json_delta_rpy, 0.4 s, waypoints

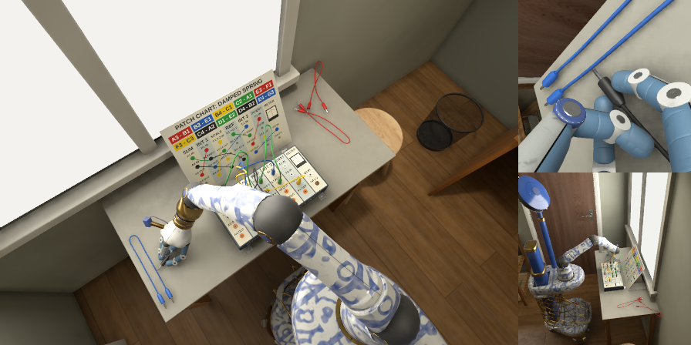R 507 384 18, -25 73 -63, 22 -60 -77, 24, tips 0 28 102, 13 8 147, -15 7 147. Base. Camera 262 213 995, 30 -22 -93, -58 -82 1

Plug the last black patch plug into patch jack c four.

{"arm": {"position": {"x": -1.3, "y": -0.1, "z": -12.4}, "rotation": {"roll": -0.7, "pitch": 0.3, "yaw": 0.2}, "grip": 0.10, "thumb": {"thumb_x": 0.0, "thumb_y": 0.4, "thumb_z": -0.3}, "index": {"index_x": -21.0, "index_y": -12.6, "index_z": -14.6}, "middle": {"middle_x": 22.0, "middle_y": -11.6, "middle_z": -14.1}}, "base": {"forward": 0.0, "left": -0.1, "turn_left": 0.0}}
